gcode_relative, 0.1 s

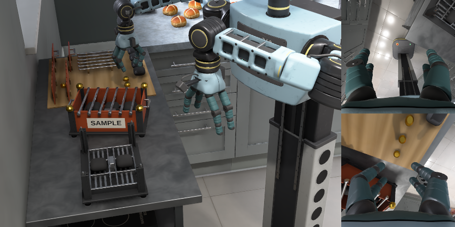R 218 -583 131, 0 1 -100, -100 5 0, 52, tips 19 -34 131, 19 34 131, -19 34 131, -19 -34 131. L 397 108 296, 0 0 -100, 0 -100 0, 112, tips 19 66 131, 19 -66 131, -19 -66 131, -19 66 131. Base. Camera 1084 951 960, -48 -71 -51, -81 58 -4

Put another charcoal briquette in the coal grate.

T1 G91 G1 X-14.9 Y-16.4 Z-6.8 A-0.4 B0.2 C-2.7 S52.1
